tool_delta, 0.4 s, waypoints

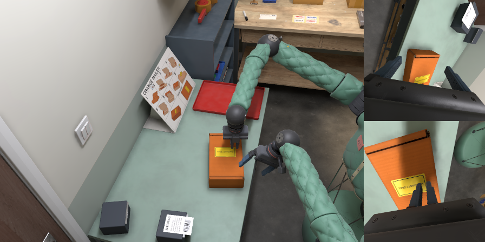R 134 1206 967, -1 100 0, 100 1 -7, 12. L 189 1141 790, -57 82 1, -82 -57 2, 110. Base. Camera 1320, -7 72 69, 100 10 0

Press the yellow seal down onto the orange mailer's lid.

R564541460507500500572 L499499498500500500500 B500500500
